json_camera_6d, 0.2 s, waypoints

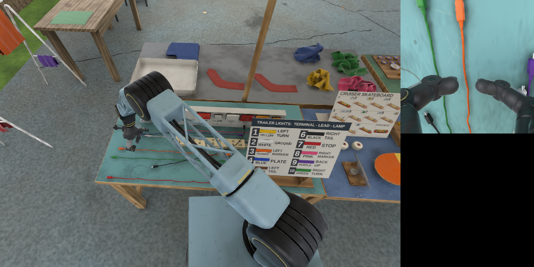R -396 71 1168, -5 68 73, 17 -71 68, 24, tips 0 -25 158, 30 123 158, 0 22 160, -30 125 156. Base. Head -2 57. Camera 1908, 0 -55 -84
{"arm": {"position": [-0.396, 0.071, 1.168], "rotation": [-0.984, -0.161, 0.077, 0.170, -0.711, 0.683], "gripper": 0.024, "thumb": [0.000, -0.025, 0.158], "index": [0.030, 0.123, 0.158], "middle": [0.000, 0.022, 0.160], "ring": [-0.030, 0.125, 0.156]}, "base": [0.000, 0.000, 0.000], "head": [-0.027, 0.988]}

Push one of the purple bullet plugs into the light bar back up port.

{"arm": {"position": [-0.391, 0.040, 1.158], "rotation": [-0.905, 0.237, -0.353, -0.408, -0.715, 0.567], "gripper": 0.023, "thumb": [0.000, -0.025, 0.157], "index": [0.030, 0.125, 0.157], "middle": [0.000, 0.022, 0.160], "ring": [-0.030, 0.124, 0.157]}, "base": [0.000, 0.000, 0.000], "head": [-0.029, 0.987]}
